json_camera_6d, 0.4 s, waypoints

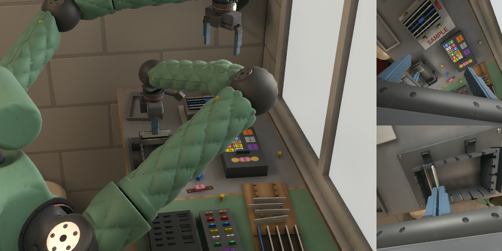R -109 15 1912, 0 84 54, 15 53 -83, 2. L 107 -257 1872, -1 84 53, 75 36 -55, 110. Base. Camera 1127, 1 -84 -54
{"right": {"position": [-0.109, 0.015, 1.912], "rotation": [0.989, -0.080, 0.128, 0.151, 0.533, -0.833], "gripper": 0.002}, "left": {"position": [0.107, -0.257, 1.872], "rotation": [0.659, -0.397, 0.639, 0.752, 0.359, -0.553], "gripper": 0.110}, "base": [0.000, 0.000, 0.000]}

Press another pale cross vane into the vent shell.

{"right": {"position": [-0.110, 0.030, 1.922], "rotation": [0.988, -0.078, 0.135, 0.156, 0.530, -0.833], "gripper": 0.000}, "left": {"position": [0.107, -0.257, 1.872], "rotation": [0.659, -0.396, 0.639, 0.752, 0.360, -0.552], "gripper": 0.110}, "base": [0.000, 0.000, 0.000]}
